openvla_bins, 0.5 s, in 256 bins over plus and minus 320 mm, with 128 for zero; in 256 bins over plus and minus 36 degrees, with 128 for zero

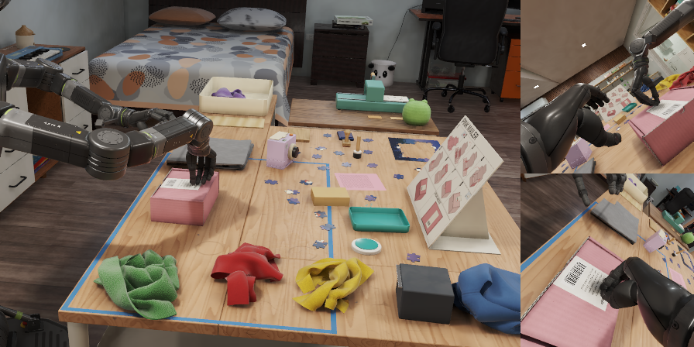R -195 20 1823, -11 94 32, 13 -31 94, 0, tips 15 41 123, 21 51 125, 5 50 125, -13 51 121, -27 53 110. L -298 -115 1950, 70 71 -11, -56 63 54, 67, tips 15 -6 125, 21 -88 126, 4 -87 126, -12 -88 121, -27 -86 110. Base. Camera 1523, 4 -93 -37

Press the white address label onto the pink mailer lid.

120 129 130 128 128 128 0 128 128 128 128 128 128 128 128 128 128 128 128 128 128 128 128 125 133 130 135 135 177 128 128 128 128 128 128 128 128 128 128 128 128 128 128 128 128 128 128
